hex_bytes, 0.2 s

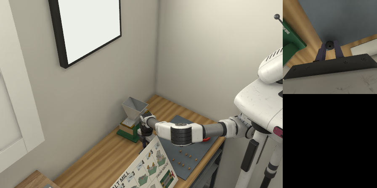R 43 1386 1254, 1 100 0, 69 0 -73, 26. Base. Camera 1432, 1 62 79, 100 -1 0

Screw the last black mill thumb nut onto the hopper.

80378A68B8068006B9FFE800800800
